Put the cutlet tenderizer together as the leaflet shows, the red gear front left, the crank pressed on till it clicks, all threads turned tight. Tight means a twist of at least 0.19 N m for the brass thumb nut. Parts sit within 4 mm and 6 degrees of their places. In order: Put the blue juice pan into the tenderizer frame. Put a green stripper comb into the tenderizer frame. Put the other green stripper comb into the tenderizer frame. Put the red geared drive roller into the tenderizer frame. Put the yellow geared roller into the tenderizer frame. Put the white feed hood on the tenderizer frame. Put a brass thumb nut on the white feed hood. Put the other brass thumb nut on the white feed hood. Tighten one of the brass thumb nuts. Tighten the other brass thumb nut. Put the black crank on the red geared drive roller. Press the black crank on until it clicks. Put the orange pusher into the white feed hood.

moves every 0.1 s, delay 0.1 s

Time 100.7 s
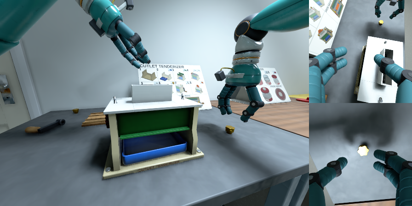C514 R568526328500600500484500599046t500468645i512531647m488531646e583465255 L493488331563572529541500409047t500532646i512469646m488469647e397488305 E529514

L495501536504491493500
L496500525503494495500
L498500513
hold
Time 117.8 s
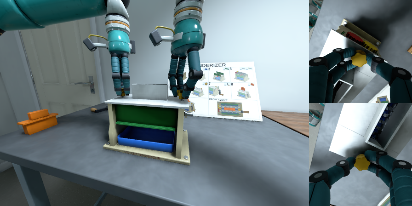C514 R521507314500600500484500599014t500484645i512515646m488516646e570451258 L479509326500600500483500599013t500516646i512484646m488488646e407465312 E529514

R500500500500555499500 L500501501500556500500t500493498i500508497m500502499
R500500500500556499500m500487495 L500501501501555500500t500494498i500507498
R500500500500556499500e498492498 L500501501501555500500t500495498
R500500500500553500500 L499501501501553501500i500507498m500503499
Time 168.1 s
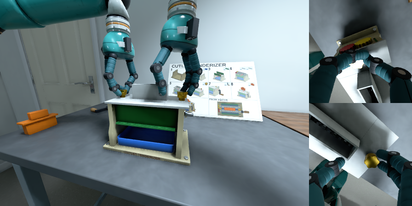C514 R516506314496600500590503544061t500461646i512538647m488540647e568447257 L479509327499600501562500579004t500512643i512505638m488477648e408465312 E529514

Ri500501500m500502500 Lt500502499i500495501m500497499
Ri500499500 Lt500508501i500480506m500494500
Rm500499500 Lt500511502i500470508m500495499
Lt500508502i500464509m500499499
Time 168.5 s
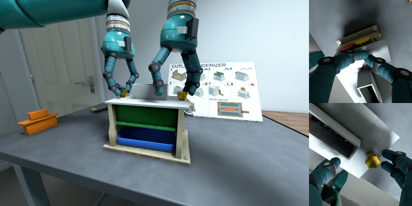C514 R516506314496600500590503544072t500456646i512544647m488544647e568447257 L479508327500600501562499578012t500517643i512503637m488473647e408465312 E529514

Li500461510m500503500
Lt500501501i500459509m500505500
Li500464506m500505500
Li500501501
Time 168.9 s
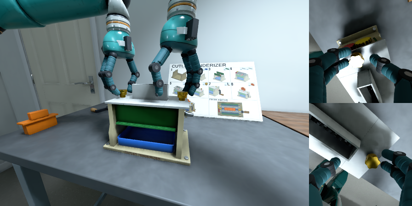C514 R516506314496600500590503544071t500456646i512544647m488544646e568448258 L479508327499600501562500578037t500525645i512468647m488473647e408465312 E529514

Li500515499
Li500518499
hold
hold
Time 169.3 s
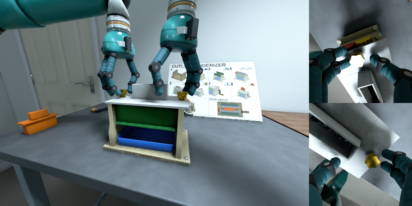C514 R516506314496600500590503544071t500456646i512544647m488544646e568447258 L479509326499600501562500578034t500525645i512471647m488476647e408465312 E529514

hold
R501489500 L499494499
R502477499 L498486497i500501500
R508467497502501501500 L498478497
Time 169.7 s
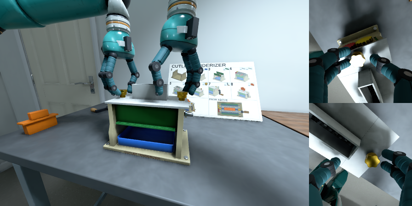C514 R516504313496600500590503544071t500456646i512544647m488544646e568447257 L479508326499600501562500578032t500525645i512475647m488476647e408464312 E529514

R515465494504502502500 L499474499
R527464490506504503500 L501470500e506483500
R537467486508505504500 L501468500e506475498
R545476483511506504500 L500472500e503475496
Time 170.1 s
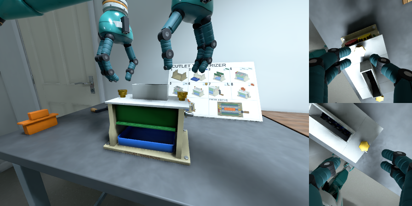C514 R523489311494600506591503541071t500456646i512544647m488544646e576439252 L479497326500600501562500578032t500525645i512476647m488476647e409459312 E529514

R548484481512507504500 L500479500
R550491480512507504500e553497454 L500489500
R551494480512507504500e549501450 L500496500
R552497480512507503500e544506448
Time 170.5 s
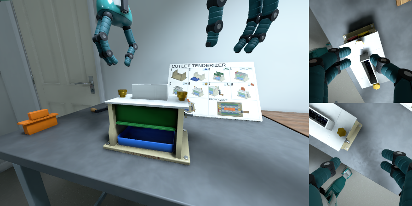C514 R543481304489596524594502533071t500456646i512544647m488544646e598436235 L479487326500600501562500578032t500525645i512476647m488476647e409452311 E529514

R551498480512507503500e539508445
R551501480512507503500e534510442
R551502480513507503500 L500501500
R551501480513507502500
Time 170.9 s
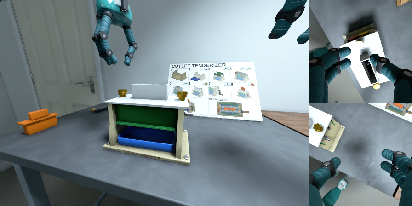C514 R565480295488590543597502523071t500456646i512544647m488544646e616439211 L479487326500600501562500578032t500525645i512476647m488476647e410452311 E529514

R551504480513508502500
R551504480513508501500
R551506480513507501500
R549510481513506501500
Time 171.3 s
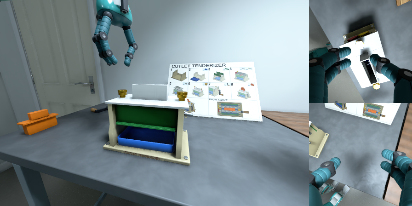C514 R587481287492579561599501512071t500456646i512544647m488544646e623445184 L479488326500600501562500578032t500525645i512476647m488476647e409452311 E529514

R545514483512506500500
R536515486509506500500
R525513490507504500500
R513507495504502500500
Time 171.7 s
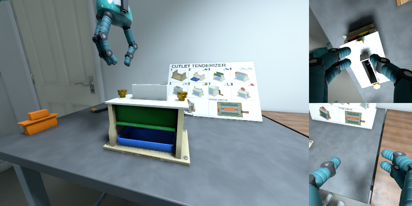C514 R606486280498567574600500503071t500456646i512544647m488544646e622448163 L479488326500600501562500578032t500525645i512476647m488476647e409452311 E529514

hold
hold
hold
hold
hold
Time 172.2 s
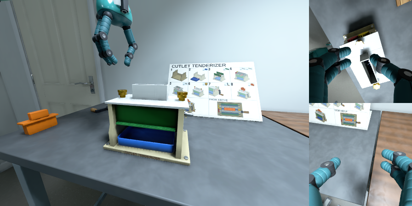C514 R610488279499564577600500501071t500456646i512544647m488544646e621448160 L478488326499600501562500578032t500525645i512476647m488476647e409452311 E529514

R499500501
hold
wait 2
B500500496
B500500482
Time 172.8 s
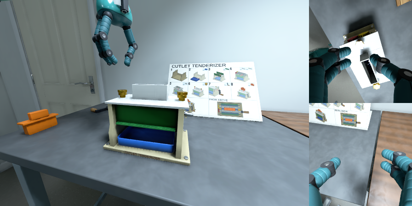C514 R610488279499564577600500501071t500456646i512544647m488544646e621448160 L479488326500600501562500578032t500525645i512476647m488476647e410452311 E529514

B500499464
B500499448
B501499440
B501499439
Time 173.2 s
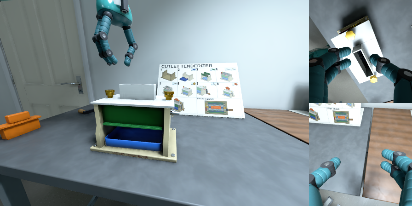C514 R610488279499564577600500501071t500456646i512544647m488544646e621448160 L479488326500600501562500578032t500525645i512476647m488476647e410452311 E529514

B501499446
B500499459
B500499476
L500500500500500500500
